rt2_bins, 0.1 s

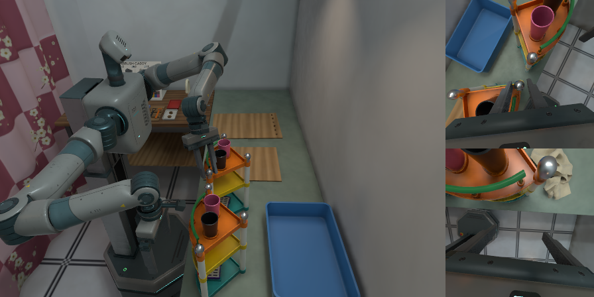R 384 -580 256, 0 0 -100, 0 -100 0, 128. L 484 -266 311, 20 -24 -95, -77 -64 0, 40. Base. Camera 668 -1091 1031, -12 80 -59, 99 14 -2

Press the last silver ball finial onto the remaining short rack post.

0 128 128 128 128 128 128 0 128 128 128 128 128 128 175 128 128 128
